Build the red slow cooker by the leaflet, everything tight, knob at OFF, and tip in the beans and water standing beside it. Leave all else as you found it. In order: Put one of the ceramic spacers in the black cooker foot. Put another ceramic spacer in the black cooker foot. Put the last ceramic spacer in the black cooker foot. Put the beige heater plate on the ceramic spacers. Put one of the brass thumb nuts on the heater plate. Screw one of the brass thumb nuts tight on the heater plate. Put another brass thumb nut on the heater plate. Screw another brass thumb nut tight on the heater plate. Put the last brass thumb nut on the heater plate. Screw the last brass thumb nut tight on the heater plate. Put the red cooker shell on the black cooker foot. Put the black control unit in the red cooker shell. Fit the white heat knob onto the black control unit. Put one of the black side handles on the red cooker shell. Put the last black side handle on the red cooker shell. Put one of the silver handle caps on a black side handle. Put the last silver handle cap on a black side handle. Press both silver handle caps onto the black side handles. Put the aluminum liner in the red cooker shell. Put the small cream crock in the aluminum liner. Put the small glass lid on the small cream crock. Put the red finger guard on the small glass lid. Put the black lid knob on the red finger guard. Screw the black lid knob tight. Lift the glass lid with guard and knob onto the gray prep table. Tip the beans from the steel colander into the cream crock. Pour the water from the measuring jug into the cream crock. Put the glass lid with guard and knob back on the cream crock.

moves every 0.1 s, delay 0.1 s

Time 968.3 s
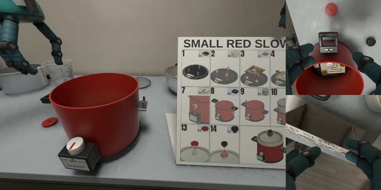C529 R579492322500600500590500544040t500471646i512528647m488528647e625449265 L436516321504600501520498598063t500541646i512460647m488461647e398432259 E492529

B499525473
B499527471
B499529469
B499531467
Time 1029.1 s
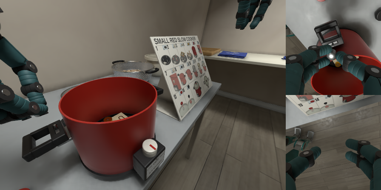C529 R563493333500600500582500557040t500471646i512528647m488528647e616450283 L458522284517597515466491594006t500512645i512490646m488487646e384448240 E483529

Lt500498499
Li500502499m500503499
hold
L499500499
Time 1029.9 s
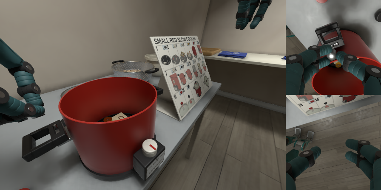C529 R563493333500600500582500557040t500471646i512528647m488528647e616450283 L457522283517597515466491594007t500513645i512490646m488488646e384448239 E483529

hold
L500500500
L501503501
L503509504
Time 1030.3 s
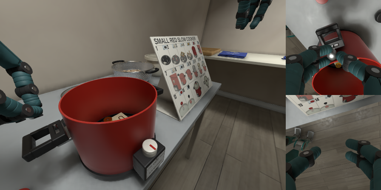C529 R563493333500600500582500557040t500471646i512528647m488528647e616450283 L457522283517597515466491594007t500513645i512490645m488488646e383448239 E483529

L505514505
L505514505
L504511504
L503508502
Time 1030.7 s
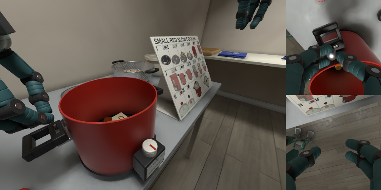C529 R563493333500600500582500557040t500471646i512528647m488528647e616450283 L459528285516597515466491594007t500513645i512490645m488488646e385452243 E483529

L502507501
L501507501
L500505501
hold
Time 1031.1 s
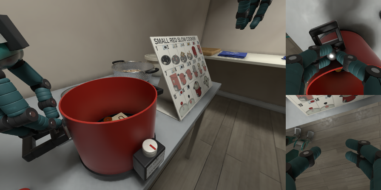C529 R563493333500600500582500557040t500471646i512528647m488528647e616450283 L459530285517597515466491594007t500513645i512490645m488488646e386454244 E483529

hold
L500500500
hold
Lt500498499m500502499
Lt500499500i500501500m500501500
Lt500501500i500499500m500499500
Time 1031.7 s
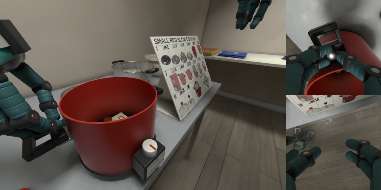C529 R563493333500600500582500557040t500471646i512528647m488528647e616450283 L459531285517597515466491594007t500513645i512490645m488488646e386454244 E483529

Lt500502500i500498500m500498500
Lt500503500i500496500m500497500
Li500497500
Lt500502500
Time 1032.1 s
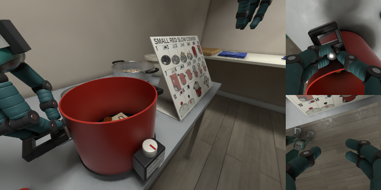C529 R563493333500600500582500557040t500471646i512528647m488528647e616450283 L459531285517597515466491594012t500515645i512488646m488485647e386454244 E483529

Li500498501
Lt500501500i500498501
Li500498501
hold
Li500499500
Li500499500
R499500500t500503500i500496500m500497500
R492503499t500510500i500494500m500495500 L500494500
R483507498500499500500t500505500 L500487500t500502500i500498500m500498500
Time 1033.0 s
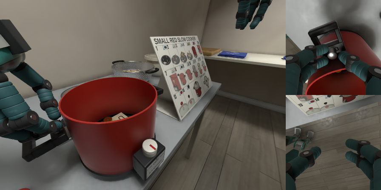C529 R563493333500600500582500557039t500471646i512527647m488527647e616450283 L459531285517597515466491594016t500517646i512484647m488484647e386454244 E483529

R471511497500498500500t500505500i500494500m500495500 L502487497497498503500e506487504
R461514496500497500500t500504500i500495500m500495500 L503492495494496506500m500498500
R453517496500497500500m500495500 L505496493491494509500
R448520495500497500500t500507498i500495498m500495499 L506499492490494510500
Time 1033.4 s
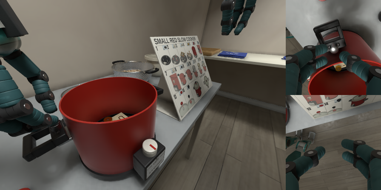C529 R552497332500600500580500559025t500479646i512520647m488521647e611452288 L460527284512599512464493593019t500519646i512482647m488483647e388450245 E483529

R446520494500497500500t500501500i500499500m500498500 L505502493492495508500
R446520494500496501500t500499500 L503504496495497505500
R447521494500496501500e462510520 L501504498
R448523495501497500500 L500502499499499501500
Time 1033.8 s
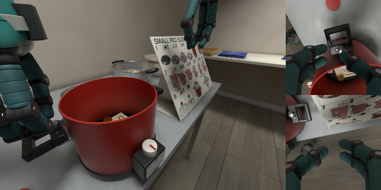C529 R529505329500600499577500563018t500482645i512518647m488518646e596458299 L462527281501600501457499590020t500519646i512482647m488482647e396448252 E483529

R455524495501497500500
R463524496500497501500 L500499500500500500500
R477521498
R489518499
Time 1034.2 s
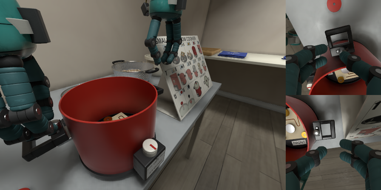C529 R508516327500600500574500567020t500481645i512518647m488518647e579464306 L462527281500600500457500590020t500519646i512482647m488482647e396448253 E483529

R497511499
hold
R500500500
hold
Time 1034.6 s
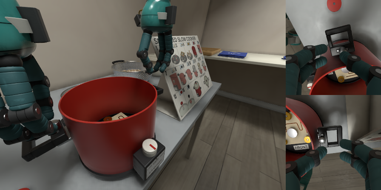C529 R506520327500600500574500567020t500481645i512518647m488518647e579466306 L462527281500600500457500590020t500519646i512482647m488482647e396448253 E483529

R500501500
R499507500
R497514499
R497517499
R498514499 L500501500
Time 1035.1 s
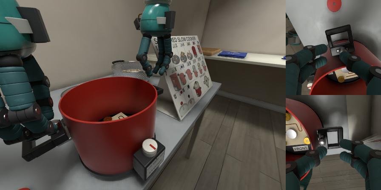C529 R506523326500600500574500567020t500481645i512518647m488518647e578468306 L462527281500600500457500590020t500519646i512482647m488482647e396448253 E483529

R499510500 L500503500
R500508500 L500505500
R500506500 L500506500
R500506500 L500506500
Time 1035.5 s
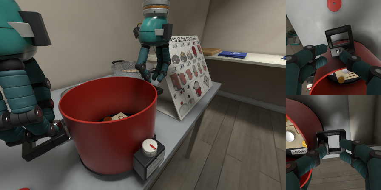C529 R505528326500600500574500567020t500481645i512518647m488518647e578470306 L462528281500600500457500590020t500519645i512482647m488482647e396449253 E483529

R500509500 L500508500
R501510500t500498501 L500510499
Rt500497502 L500509499t500502501
R502509501 Lt500503502
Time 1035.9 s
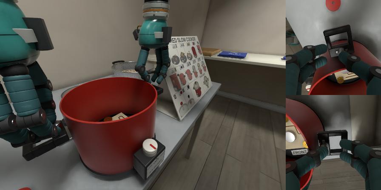C529 R505529326498600500574501567017t500483644i512518647m488518647e578471306 L462529282500600502457498590018t500517644i512482647m488482647e396450253 E483529

Rt500496503
Rt500495504 Lt500504503
R502508501t500494504
R502501501t500493504 L500500499t500505503
R502490501 L500490499t500505503
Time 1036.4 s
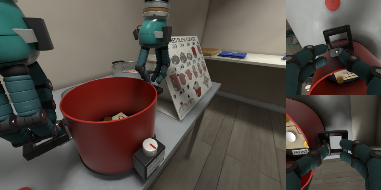C529 R505528326498600499574502567017t500484645i512518647m488518647e578471306 L462529282500600502457498590018t500517644i512482647m488482647e396450254 E483529

R503473501t500493503 L497475499
R505457501t500496500i500502500m500502500e503474498 L493463498t500503500i500497500m500497500
R519459501t500492498i500510500m500510500 L479470494500493500500t500509499i500488500m500489500
R536468503t500494498 L463485492499484499500t500517499i500481500m500481500
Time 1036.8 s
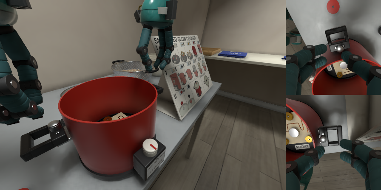C529 R507516327499600500574500567025t500476647i512519647m488519647e579465306 L459518281500600501456499590025t500523647i512481647m488481647e394445250 E483529

R548476506 L451498490499479499500t500523499i500475500m500475500e468496460
R553479507 L446503490500479500500t500526499i500473500m500473500e469497456
R556480506 L444504489500478500500t500524500i500472500m500472500
R556480506 L443504488499478500500t500528499i500475499m500472499
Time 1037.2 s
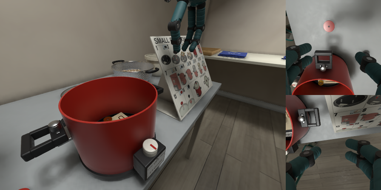C529 R531504329499600500574500567040t500471646i512528647m488528647e599457298 L435517276501600501428500570088t500553646i512448647m488448648e379442228 E483529

R555480506 L443504488499478501500t500526498i500478498m500477498
R554481506 L443505489500478501500t500516498i500482497m500483497
R550483506 L443505489500478500500t500508498
R543486505500500499500e520489480 L444505488500479500500t500504498
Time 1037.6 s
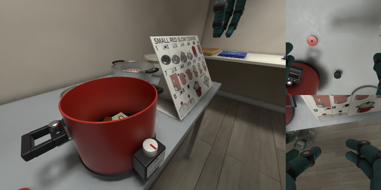C529 R553496332499600500574500567040t500471646i512528647m488528647e612453287 L410518270500600500410500543126t500577644i512423645m488423645e371444209 E483529

R533489504e514489484 L443505488499478500500
R521492502e509495490 L443504489499478500500t500501500
R512497502e504499496 L442505489500478501500
R504500501 L443505489500479501500t500499500
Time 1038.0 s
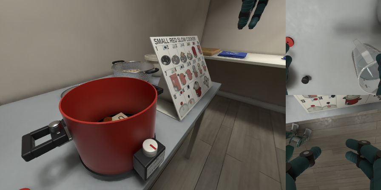C529 R564492333500600500574500567040t500471646i512528647m488528647e617450283 L388520266501600500401501515126t500580643i512422645m488422645e370444197 E483529

L443503490500478501500
L442505489500478500500
L442505489500478500500
L443505489500478501500
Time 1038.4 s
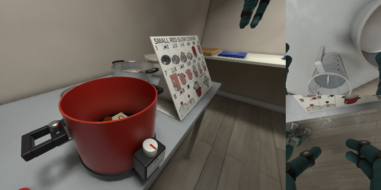C529 R564492333500600500574500567040t500471646i512528647m488528647e617450282 L361522260501600500402501479126t500579643i512422645m488422645e369445188 E483529

L443507489500478501500
L444509489500479500500e500503507
L450510490500481500500
L457509492500483501500
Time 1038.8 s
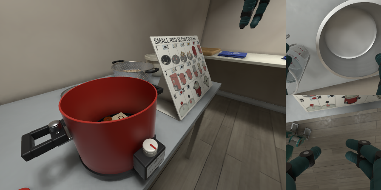C529 R564492333500600500574500567040t500471646i512528647m488528647e617450282 L340525255501600500412501453126t500579643i512422645m488422645e369447189 E483529

L471513494499488501500
L484514497500494501500
L493510499
hold
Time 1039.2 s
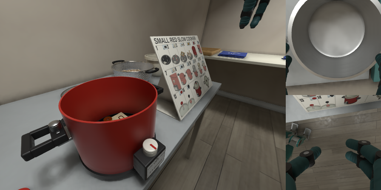C529 R564492333500600500574500567040t500471646i512528647m488528647e617450282 L329530253500600500420500440126t500579643i512422645m488422645e368449193 E483529

hold
hold
hold
L501507495
L501514490500499500500
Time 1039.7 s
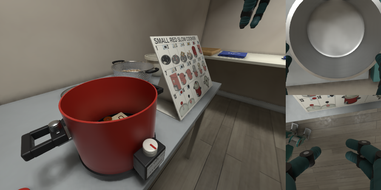C529 R564492333500600500574500567040t500471646i512528647m488528647e617450282 L329530253500600500420500440126t500579643i512422645m488422645e368450194 E483529

L500519491
L499522496
L500524500
L500524500
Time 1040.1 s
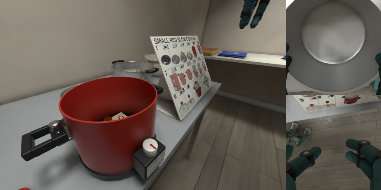C529 R564492333500600500574500567040t500471646i512528647m488528647e617450282 L328539250500600500420500440126t500579643i512422645m488422645e368451193 E483529

L500521500
L500517500t500503498i500497498m500497498
L501510500t500512492i500489492m500488492
Lt500517487i500482488m500482488
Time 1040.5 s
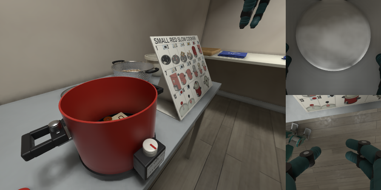C529 R564492333500600500574500567040t500471646i512528647m488528647e617450282 L329547250500600500420500440126t500581642i512420644m488421644e367454196 E483529

Lt500516488
L500500500t500518487i500483489m500484489
Lt500521485i500481488m500482488
Lt500523482i500479485m500479485
Lt500525480i500476483m500476483
Lt500528478i500473480m500474481
Lt500530476i500471478m500471479
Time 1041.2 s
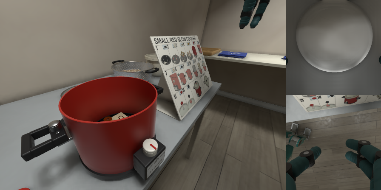C529 R564492333500600500574500567040t500471646i512528647m488528647e617450282 L329547250500600500420500440126t500583638i512418641m488418641e367455196 E483529

Lt500531474i500468475m500469476
Lt500532472i500467472m500467473
Lt500534470i500466468m500466469
Lt500535468i500463464
Lt500536466i500462461m500465466
Lt500538464i500463463m500466466
